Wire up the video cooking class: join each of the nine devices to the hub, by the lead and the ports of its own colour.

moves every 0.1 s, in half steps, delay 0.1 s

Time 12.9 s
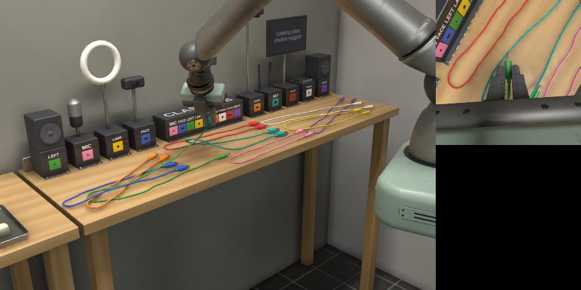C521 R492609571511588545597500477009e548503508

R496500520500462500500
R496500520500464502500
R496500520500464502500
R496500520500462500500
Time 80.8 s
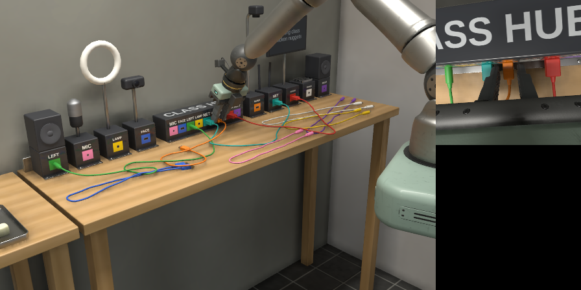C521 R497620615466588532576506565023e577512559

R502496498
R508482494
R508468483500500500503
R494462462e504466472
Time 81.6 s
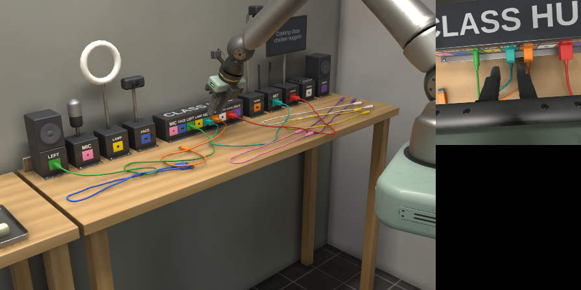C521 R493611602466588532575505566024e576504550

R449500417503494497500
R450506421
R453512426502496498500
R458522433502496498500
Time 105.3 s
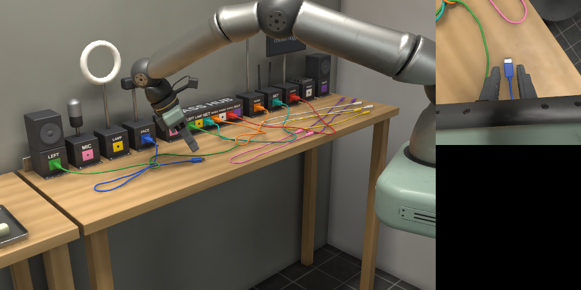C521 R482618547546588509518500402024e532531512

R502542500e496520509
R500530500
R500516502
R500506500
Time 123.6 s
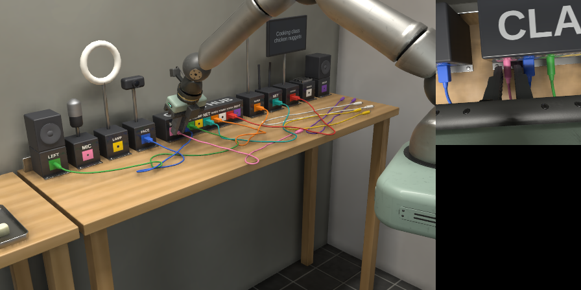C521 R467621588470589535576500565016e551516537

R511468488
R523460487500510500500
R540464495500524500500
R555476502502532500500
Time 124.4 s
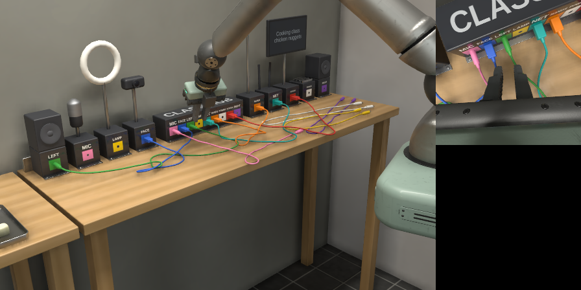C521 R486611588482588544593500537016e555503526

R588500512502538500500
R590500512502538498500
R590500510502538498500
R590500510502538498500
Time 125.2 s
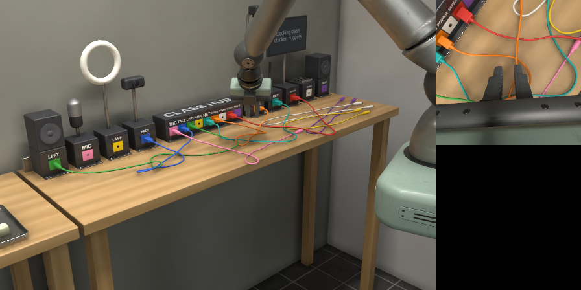C521 R527611594511586549597501477016e559495516

R590500512502538498500e509494506
R586502511502538498500
R582510510502538498500
R574520508500536498500
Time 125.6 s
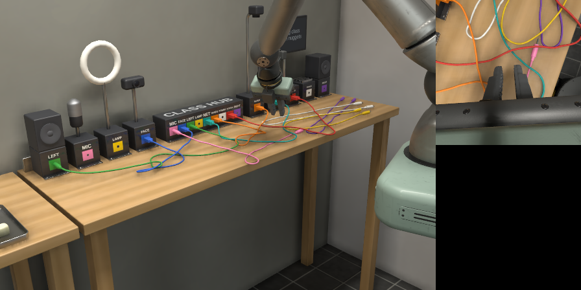C521 R544611597524586546588501453016e561494517

R562526508500534498500
R548528507502530498500
R530522505502522498500
R514512501500512498500
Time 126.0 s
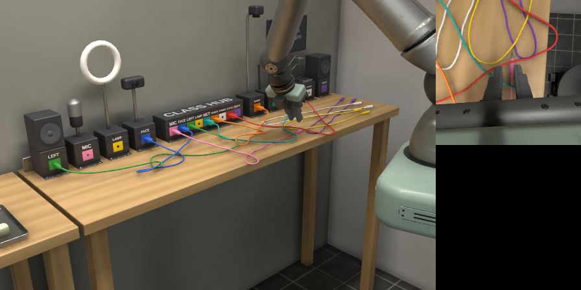C521 R557617598535585540575500433016e558498520

R506506501
hold
hold
hold
R493516494500506500500
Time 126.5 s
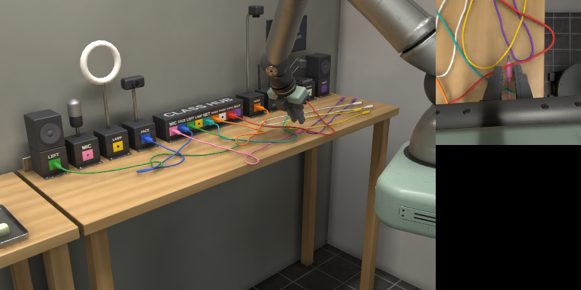C521 R558618599537585538572500431016e557499521

R490534492500510500500
R491538494
R498530498500502500500
R505518503
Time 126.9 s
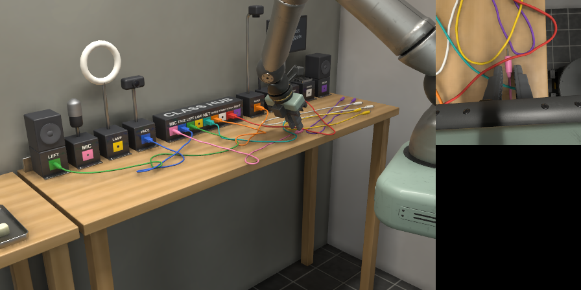C521 R556624598539585537569500428016e553504522

R508510508
R506504508
hold
hold
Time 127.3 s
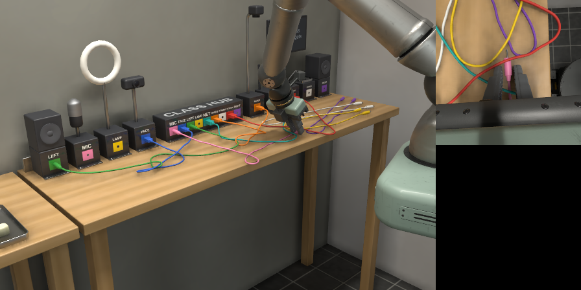C521 R558627599539585537569500428016e552506524

hold
R500498500500500500484
hold
hold
hold
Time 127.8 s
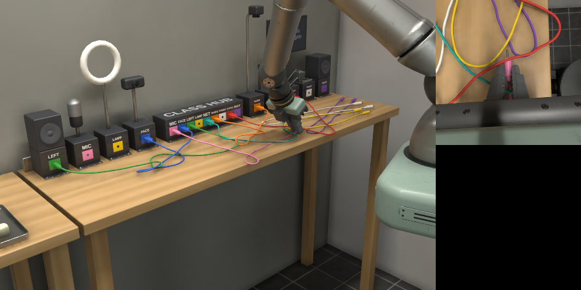C521 R558626599539585537569500428009e552505524

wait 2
R488500489
R479496475
R492486463500498500500
R516478456500496500500
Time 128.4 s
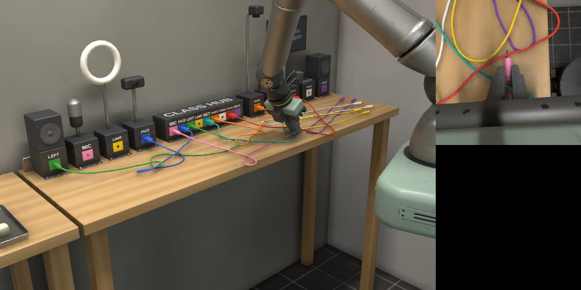C521 R555626596539585537569500428009e551505522

R531472454502494502500
R533466452502494500500e532454458
R523444454502490500500
R508420457502488500500
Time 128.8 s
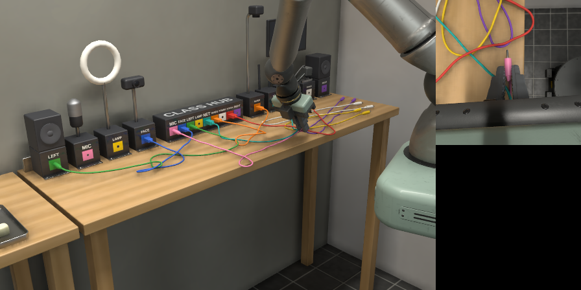C521 R561620586536585539572501431009e556497513

R496406456502486500500
R485406460504482501500
R460422458503478503500
R432444456505474503500
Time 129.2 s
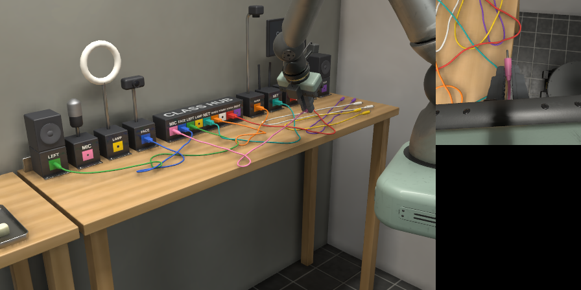C521 R560601577530584545580504440009e573482501

R408470461505472503500
R398490463505472503500
R393500464505472505500
R391502463505472505500
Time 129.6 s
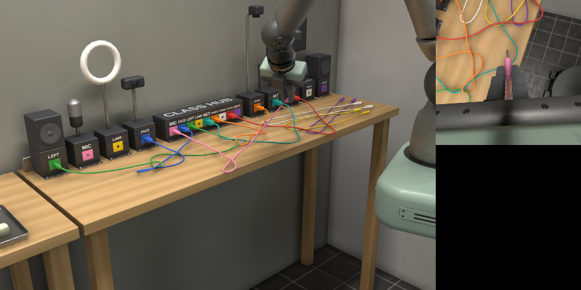C521 R542593568518583553590508457009e578479493

R393500464503472505500
R391502463503472507500
R391500463503472507500
R391500463503472507500
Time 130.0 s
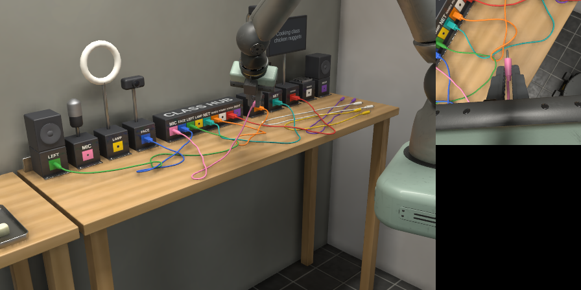C521 R519593559503582557597513477009e571482489

R391500463503472507500
R391500463503470507500
R393500464502470509500
R391500463502472509500
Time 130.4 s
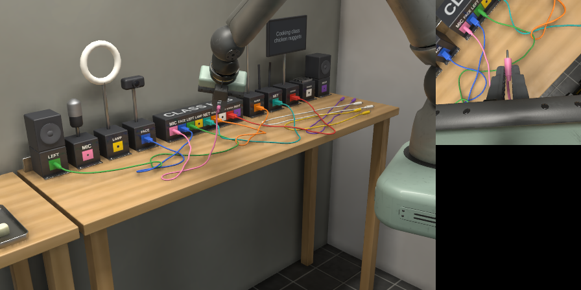C521 R495593550487580558599517499009e564487486

R391500463503472507500e466524505
R391500463501472506500
R393500464500472508500
R391500463500470508500
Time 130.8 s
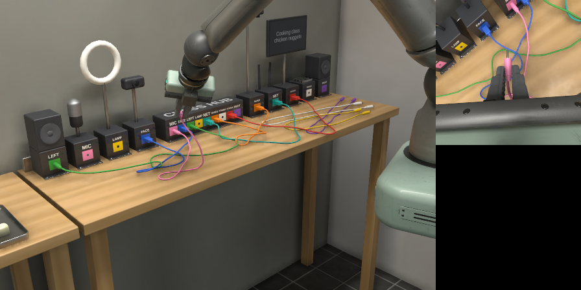C521 R471593542471579554596522520009e557493486

R391500463500470508500
R395502466498472508500
R397514473498472508500
R403528486498474508500
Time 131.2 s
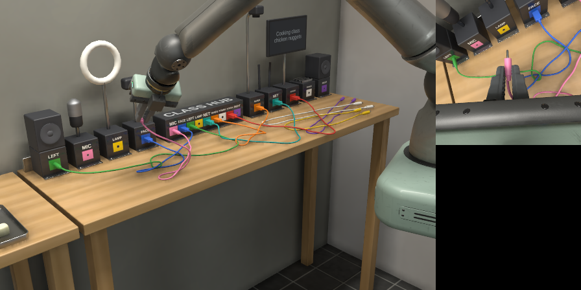C521 R447593533455577546588527540009e549501489

R420546502499478506500
R435560516499482506500
R444566522499484506500
R447568525499484504500
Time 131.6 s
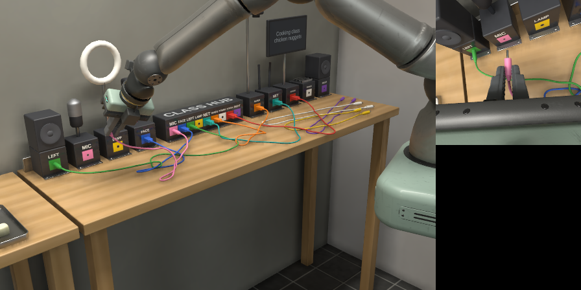C521 R428604533444575536578532555009e537517499

R458564523499486504500
R470556524497490503500
R482544516498492502500
R489532514
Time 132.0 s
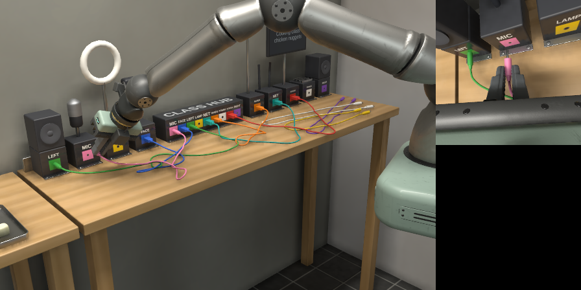C521 R419616537440574530572534561009e532528505

R495516505
R500504502
hold
hold
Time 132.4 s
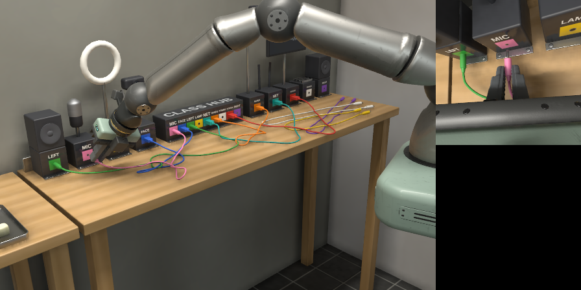C521 R418620539439574529571534562009e531532507

hold
R498502502497498497500
R497500503492494492500
R496500507490494492500
R494496507491496494500
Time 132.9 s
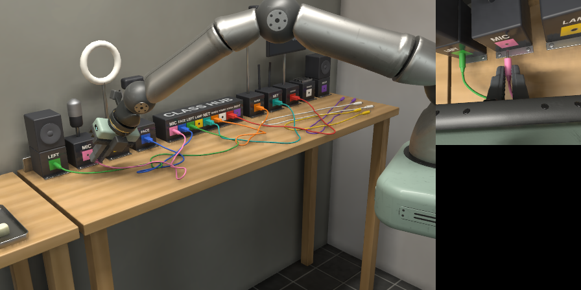C521 R418621539441577525571534562009e531533512

R492500506495498497500
R494500509
R492500510
R489500512
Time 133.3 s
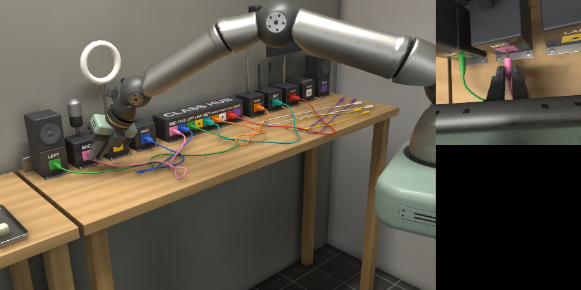C521 R416620541443579521570534562009e532537518

R488500516
R487498520
R487498522
R484498525503502505500
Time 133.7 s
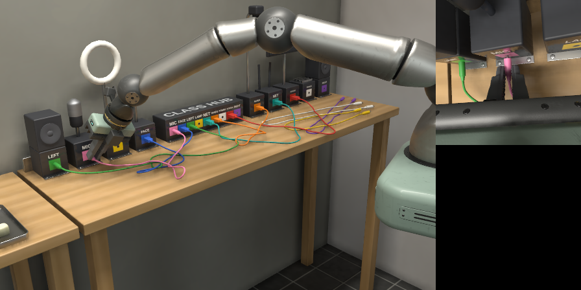C521 R415621542444580520571534562009e531540519

R484498525
R485500523
hold
hold
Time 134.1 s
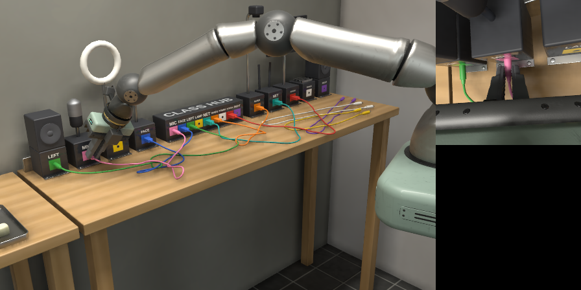C521 R414620543443580520571534562009e531542520

R493500513
R496500507503500503500
R497500503
R500500500502500500500
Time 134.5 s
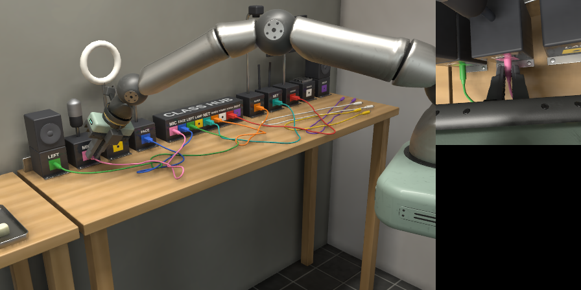C521 R414620543443580520570535562009e531541520

hold
hold
R500500500500500500510
R500500500500500500507
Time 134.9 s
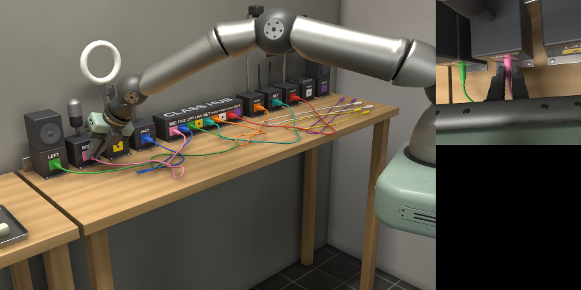C521 R414620543443580521570534562009e531541519

hold
hold
R507490497
R518474494
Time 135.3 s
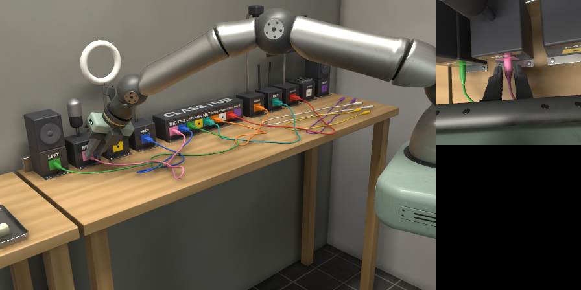C521 R414620543443580521570534562016e531541519

R531464497500508498500e518444494
R545466508503522495503e515440479
R559474521503530495504e516438467
R576480534501532494500
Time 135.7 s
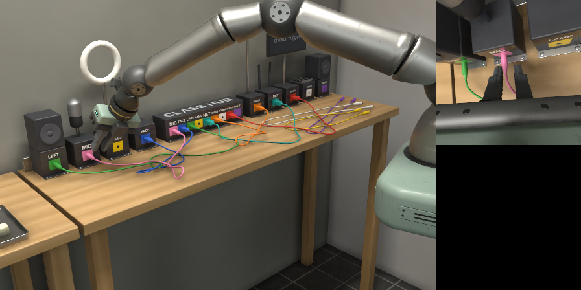C521 R421614543446580526575533557019e534530517

R591488543501530494500
R594494546501524494500
R598500547501520494500
R600502547501520494500
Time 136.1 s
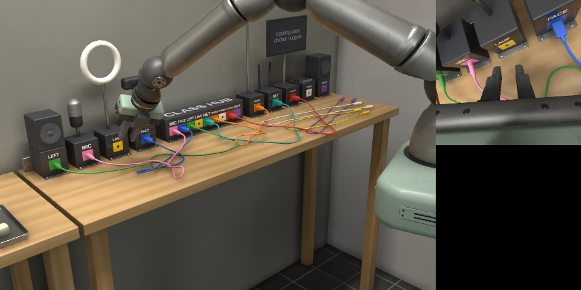C521 R439611552456582537587529540020e540516511

R598500547501520494500
R598500547501520494500
R600500547499520496500
R600500547499520496500e530468503
